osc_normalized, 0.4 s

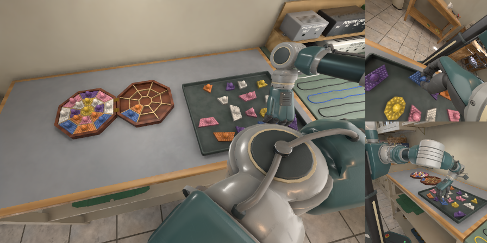R 81 -481 866, 1 0 -100, -69 72 -1, 7, tips 15 34 124, 24 58 126, 6 54 125, -10 40 59, -21 40 54. Base. Head -46 57. Camera 97 -56 1345, 38 -39 -84, -72 -69 0

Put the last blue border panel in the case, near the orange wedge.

[0.003, -0.001, 0.019, 0.000, 0.000, 0.000, 1.00, 0.000, 0.000, 0.000, 0.000, -0.006, 0.000, 0.000, 0.000, 0.000, 0.001, 0.008, -0.009, -0.003, 0.008, -0.014, 0.000, 0.000, 0.000, 0.000, 0.000]
